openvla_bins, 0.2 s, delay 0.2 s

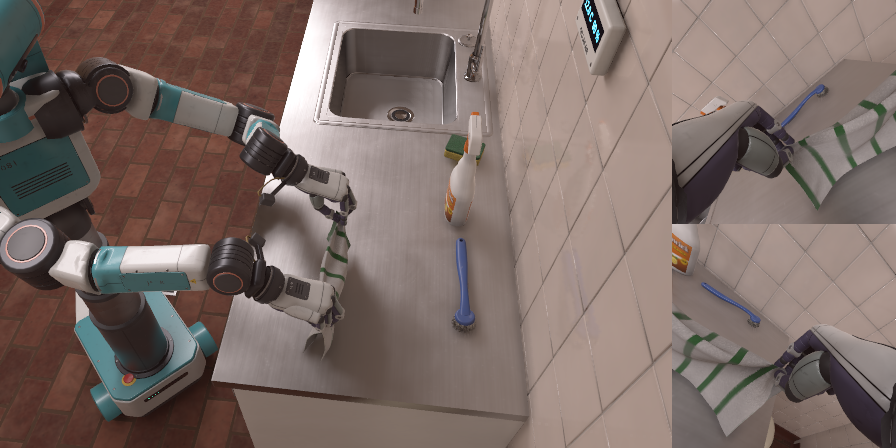R -20 172 1023, 24 63 74, 96 -6 -26, 0, tips 17 45 119, 23 59 122, 5 57 121, -8 28 64, -17 31 56. L 7 -13 1171, 24 63 74, -96 6 26, 0, tips 16 -45 119, 24 -57 122, 6 -56 121, -8 -29 64, -17 -31 56. Camera 1052, 0 -63 -78

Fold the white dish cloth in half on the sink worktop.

130 126 125 128 129 127 0 128 128 128 128 128 128 128 128 128 128 128 128 128 128 128 130 126 125 128 129 127 0 128 128 128 128 128 128 128 128 128 128 128 128 128 128 128
